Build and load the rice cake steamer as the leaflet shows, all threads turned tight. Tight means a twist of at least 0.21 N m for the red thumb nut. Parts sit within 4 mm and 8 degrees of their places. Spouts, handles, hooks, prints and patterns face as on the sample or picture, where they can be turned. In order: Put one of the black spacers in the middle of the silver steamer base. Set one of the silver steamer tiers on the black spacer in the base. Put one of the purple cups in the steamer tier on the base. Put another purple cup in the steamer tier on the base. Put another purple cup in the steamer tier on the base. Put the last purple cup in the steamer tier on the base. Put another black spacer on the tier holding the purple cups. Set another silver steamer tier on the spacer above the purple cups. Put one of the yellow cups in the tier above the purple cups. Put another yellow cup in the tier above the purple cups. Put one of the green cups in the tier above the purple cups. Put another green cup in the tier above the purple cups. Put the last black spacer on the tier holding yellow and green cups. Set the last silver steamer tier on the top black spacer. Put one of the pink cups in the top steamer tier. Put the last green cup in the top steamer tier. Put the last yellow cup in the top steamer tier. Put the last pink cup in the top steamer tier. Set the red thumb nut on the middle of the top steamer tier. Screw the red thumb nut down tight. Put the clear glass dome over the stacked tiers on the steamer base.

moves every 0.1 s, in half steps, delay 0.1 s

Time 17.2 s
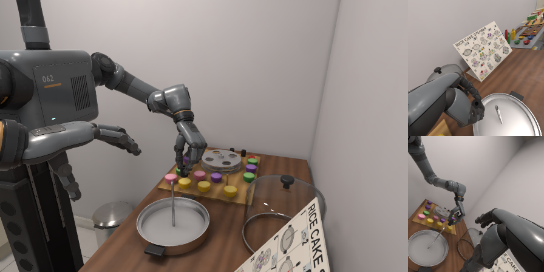C521 R455557350535587536560450562096t517487622i529606623m506607625r482607621e355577335 L483588410479596483426496567007t517470623i525438625m506455563r486458557e456567521

L467488479
L487500491
L497506500500500500500t502494499i499506498r500499500
L502506501t502496500i500504499m500500501r500500501
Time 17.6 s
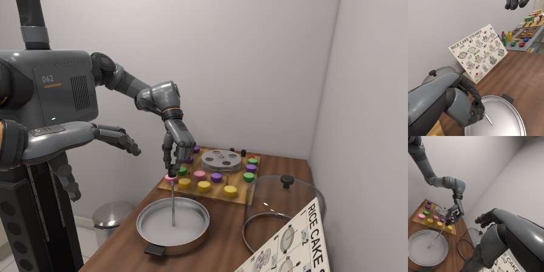C521 R455557350535587536560450562096t517487622i529606623m506607625r482607621e355577335 L479587407478596483426495567008t517470623i525438625m506455563r486457556e457568519

Lm500500502r500500502
Lt501495499m500501503r500501502
Lr500501502
hold
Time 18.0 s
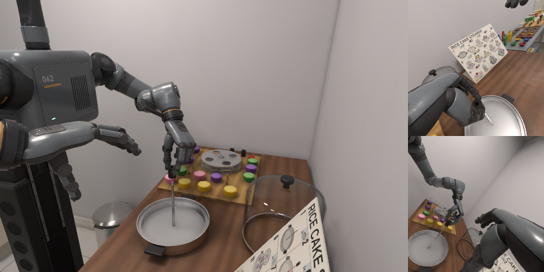C521 R455557350535587536560450562096t517487622i529606623m506607625r482607621e355577335 L479588407478596483426495567008t517471624i525437625m506456566r487458558e456568519

L499500502
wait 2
L500502500
L501508498
L500510497
